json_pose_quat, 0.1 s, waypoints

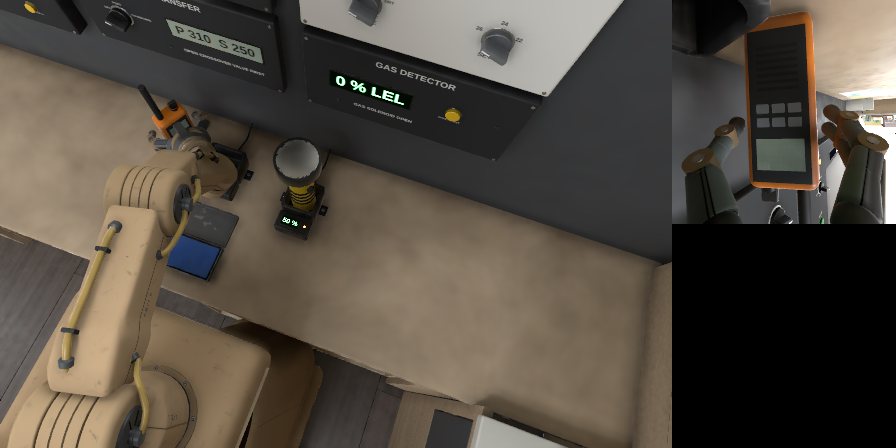R 508 245 91, 48 72 -50, -83 56 0, 73, tips 0 -44 122, 10 43 123, -10 43 123. Camera 179 -191 824, 32 10 -94, 34 -94 2
{"arm": {"position": [0.508, 0.245, 0.091], "rotation": [0.439, -0.407, 0.765, 0.236], "gripper": 0.073, "thumb": [0.000, -0.044, 0.122], "index": [0.010, 0.043, 0.123], "middle": [-0.010, 0.043, 0.123]}}

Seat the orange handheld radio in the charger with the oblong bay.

{"arm": {"position": [0.508, 0.244, 0.091], "rotation": [0.441, -0.401, 0.768, 0.233], "gripper": 0.079, "thumb": [0.000, -0.046, 0.122], "index": [0.010, 0.044, 0.123], "middle": [-0.010, 0.044, 0.123]}}
